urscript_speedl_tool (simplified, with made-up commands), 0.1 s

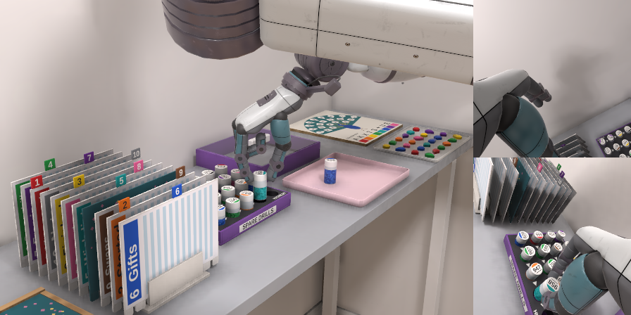R 44 441 1174, 0 100 0, -99 0 -11, 9, tips 21 37 153, 24 77 155, 9 55 78. L -91 0 1068, 0 100 0, 82 0 -57, 119, tips 22 14 152, 30 -130 154, 6 -130 154. Camera 1325, 0 33 94, 100 0 0

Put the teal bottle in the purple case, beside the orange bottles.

right: speedl(in_tool([-0.005, -0.002, 0.017, 0.00, 0.00, 0.00]), a=5)
right: rq_move(255)
right: set_thumb([0.000, 0.000, 0.000])
right: set_index([0.000, 0.000, 0.000])
right: set_middle([0.000, 0.000, 0.000])
left: speedl(in_tool([0.002, 0.000, 0.000, 0.00, 0.00, 0.00]), a=5)
left: rq_move(0)
left: set_thumb([0.000, 0.000, 0.000])
left: set_index([0.000, 0.000, 0.000])
left: set_middle([0.000, 0.000, 0.000])
